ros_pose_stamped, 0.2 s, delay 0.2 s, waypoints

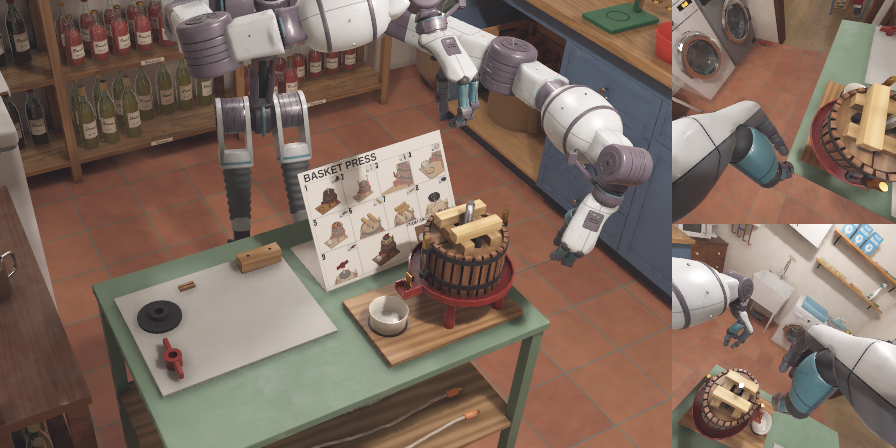R 670 283 528, 3 -1 -100, 97 26 2, 38, tips 22 28 153, 30 87 154, 5 87 154. L 820 512 245, -53 -3 -85, -76 47 45, 3, tips 21 -41 153, 24 -76 155, 9 -54 93. Base. Camera 2112 -333 1449, -76 20 -62, 23 97 3
right_pose: {position: {x: 0.6699, y: 0.2830, z: 0.5284}, orientation: {x: 0.608, y: 0.794, z: 0.006, w: 0.013}}
right_gripper: {position: 0.0382}
right_thumb: {thumb_x: 0.0218, thumb_y: 0.0285, thumb_z: 0.1530}
right_index: {index_x: 0.0303, index_y: 0.0870, index_z: 0.1544}
right_middle: {middle_x: 0.0054, middle_y: 0.0870, middle_z: 0.1544}
left_pose: {position: {x: 0.8201, y: 0.5115, z: 0.2451}, orientation: {x: 0.499, y: -0.822, z: -0.128, w: 0.243}}
left_gripper: {position: 0.0034}
left_thumb: {thumb_x: 0.0215, thumb_y: -0.0410, thumb_z: 0.1527}
left_index: {index_x: 0.0236, index_y: -0.0757, index_z: 0.1555}
left_middle: {middle_x: 0.0086, middle_y: -0.0540, middle_z: 0.0930}
base: {forward: 0.0000, left: 0.0000, turn_left: 0.000}

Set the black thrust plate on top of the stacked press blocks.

right_pose: {position: {x: 0.6509, y: 0.1634, z: 0.5458}, orientation: {x: 0.608, y: 0.794, z: -0.003, w: 0.009}}
right_gripper: {position: 0.0380}
right_thumb: {thumb_x: 0.0220, thumb_y: 0.0281, thumb_z: 0.1530}
right_index: {index_x: 0.0302, index_y: 0.0869, index_z: 0.1543}
left_pose: {position: {x: 0.8200, y: 0.5117, z: 0.2461}, orientation: {x: 0.499, y: -0.822, z: -0.128, w: 0.242}}
left_gripper: {position: 0.0042}
left_thumb: {thumb_x: 0.0214, thumb_y: -0.0408, thumb_z: 0.1527}
left_index: {index_x: 0.0245, index_y: -0.0754, index_z: 0.1545}
left_middle: {middle_x: 0.0085, middle_y: -0.0547, middle_z: 0.0922}
base: {forward: 0.0000, left: -0.0001, turn_left: 0.000}
